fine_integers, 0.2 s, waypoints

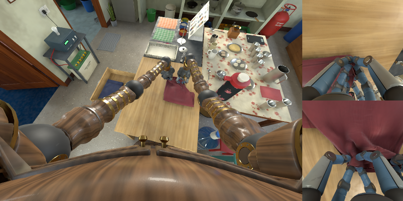R 790 -284 141, -4 0 -100, 83 55 -3, 20, tips 0 -21 176, 27 -1 176, 4 19 176, 5 -2 177. L 814 -150 157, 20 -21 -96, 83 56 5, 7, tips 0 11 179, 9 1 181, -1 -16 179, -13 -1 180. Base. Camera 102 0 1076, 43 2 -90, 4 -100 0
79046,-28423,14060,-14745,-27367,214,2044,0,-2130,17569,2718,-52,17632,365,1874,17562,498,-158,17665,81427,-14990,15664,13462,25219,-1385,667,0,1071,17926,870,56,18068,-131,-1556,17911,-1317,-117,17966,0,0,0

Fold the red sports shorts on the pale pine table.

78358,-28686,15956,-14755,-27372,223,552,0,-798,16869,427,42,16334,-38,-291,16286,2919,38,15955,80937,-14800,16935,13461,25210,-1395,0,0,-1077,16516,-2422,25,15567,-35,1451,15911,1819,26,15743,17,6,2
